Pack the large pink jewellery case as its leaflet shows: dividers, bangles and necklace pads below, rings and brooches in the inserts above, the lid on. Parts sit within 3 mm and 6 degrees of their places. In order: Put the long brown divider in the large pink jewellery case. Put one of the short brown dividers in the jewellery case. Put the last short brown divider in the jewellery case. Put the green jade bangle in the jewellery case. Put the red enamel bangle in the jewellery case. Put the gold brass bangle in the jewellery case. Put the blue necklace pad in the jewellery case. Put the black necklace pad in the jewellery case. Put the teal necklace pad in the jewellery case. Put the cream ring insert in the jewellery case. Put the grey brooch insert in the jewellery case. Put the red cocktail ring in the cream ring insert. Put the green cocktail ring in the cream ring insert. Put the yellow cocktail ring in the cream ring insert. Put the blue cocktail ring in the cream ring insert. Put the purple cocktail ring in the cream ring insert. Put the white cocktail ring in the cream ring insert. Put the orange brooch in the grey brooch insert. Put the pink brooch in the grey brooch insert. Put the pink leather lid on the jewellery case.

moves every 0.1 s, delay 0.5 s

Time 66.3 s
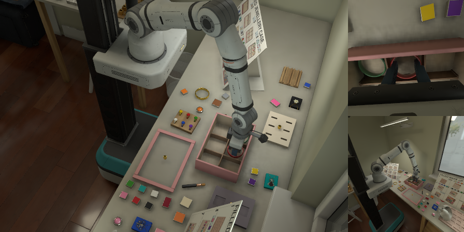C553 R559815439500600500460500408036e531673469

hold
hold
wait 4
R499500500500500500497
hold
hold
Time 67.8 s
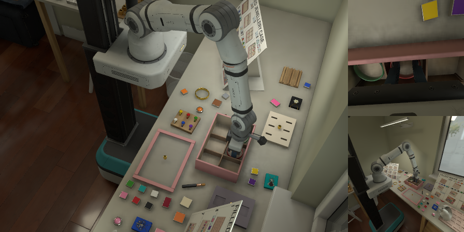C553 R559818439500600500460500408027e531674468

R500462501500499500500
R499458506500498500500
R497461515500497500500
R494470532500493500500
R490481549501489500500
R488491558501488501500
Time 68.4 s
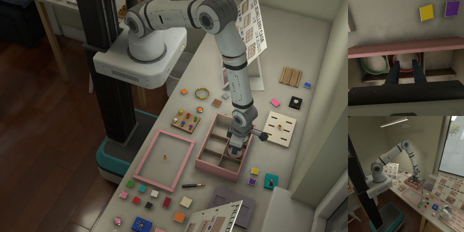C553 R559807439500600500460500408027e528666472

R487496560500487501500
R487498561500487500500
R487499561501487500500
R488500560501487500500
R488500559500487500500
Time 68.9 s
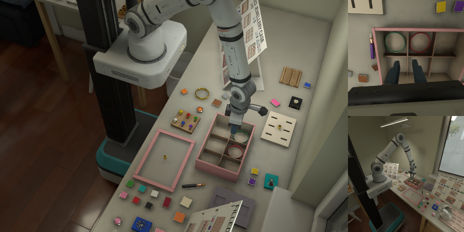C553 R556793459500600500474500403027e524651486

R488500557500488500500
R489500552501489500500
R492500538501492500500
R495500524501495500500
R499500511
